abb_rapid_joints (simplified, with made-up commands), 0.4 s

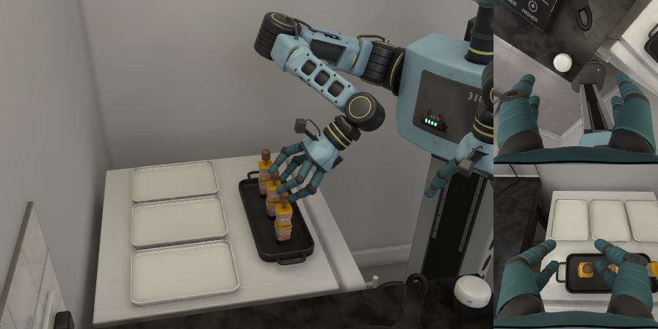R joints 115 38 -109 126 -117 100 29, 486 -184 196, 61 -42 -67, -56 -83 0, 54, tips 19 -35 131, 19 34 131, -19 38 132, -19 -35 131. L joints 119 47 -89 109 -64 104 -25, 400 164 283, 0 0 -100, 0 -100 0, 112, tips 19 66 131, 19 -66 131, -19 -66 131, -19 66 131. Torso joints 683. Base. Camera 1164 384 837, -59 -59 -56, -70 71 -1
T_ROB_R: MoveAbsJ [115.0,38.0,-109.0,126.1,-117.4,100.0,28.8], v10, fine, tool0;
T_ROB_R: g_MoveTo 53.6;
T_ROB_R: Set_thumb [18.6,-35.4,130.9];
T_ROB_R: Set_index [18.6,34.4,131.2];
T_ROB_R: Set_middle [-18.6,38.3,131.5];
T_ROB_R: Set_ring [-18.6,-34.7,130.8];
T_ROB_L: MoveAbsJ [118.7,47.5,-89.1,109.4,-63.9,103.9,-24.7], v10, fine, tool0;
T_ROB_L: g_MoveTo 111.7;
T_ROB_L: Set_thumb [18.6,66.1,131.0];
T_ROB_L: Set_index [18.6,-66.1,131.1];
T_ROB_L: Set_middle [-18.6,-66.1,131.1];
T_ROB_L: Set_ring [-18.6,66.1,131.0];
Set_torso [682.7];
Set_base [0.0,0.0,0.0];

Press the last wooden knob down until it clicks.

T_ROB_R: MoveAbsJ [125.1,33.2,-106.4,129.1,-104.2,102.7,33.3], v200, fine, tool0;
T_ROB_R: g_MoveTo 54.6;
T_ROB_R: Set_thumb [18.6,-35.7,130.9];
T_ROB_R: Set_index [18.6,35.1,131.2];
T_ROB_R: Set_middle [-18.6,36.2,131.3];
T_ROB_R: Set_ring [-18.6,-35.4,130.8];
T_ROB_L: MoveAbsJ [118.6,47.4,-89.1,109.4,-64.0,103.8,-24.7], v10, fine, tool0;
Set_base [0.1,-0.1,0.0];
